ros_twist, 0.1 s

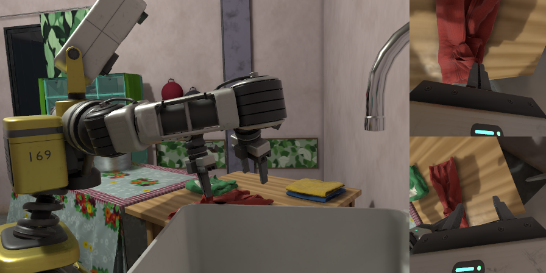R 469 -179 171, 34 23 -91, 0 -97 -24, 66. L 417 -9 87, 10 -19 -98, 1 -98 19, 2. Base. Camera -169 -877 400, 56 82 -12, 82 -56 -5

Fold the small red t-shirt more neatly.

right_twist: {linear: {x: 0.000, y: 0.000, z: 0.000}, angular: {x: 0.00, y: 0.00, z: 0.00}}
right_gripper: {position: 0.066}
left_twist: {linear: {x: 0.011, y: 0.009, z: -0.037}, angular: {x: 0.00, y: 0.00, z: 0.00}}
left_gripper: {position: 0.000}
cmd_vel: {linear: {x: 0.000, y: 0.000}, angular: {z: 0.00}}
